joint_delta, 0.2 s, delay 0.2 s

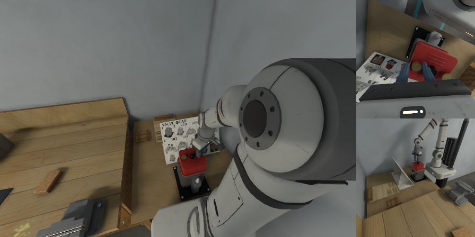R joints 13 -5 142 0 43 138, 338 -64 247, 0 0 -100, -48 88 0, 34. Torso joints 523. Base. Camera 8 132 785, 75 -16 -64, -21 -98 0

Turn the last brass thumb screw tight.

R500441430500629500500 B500500500
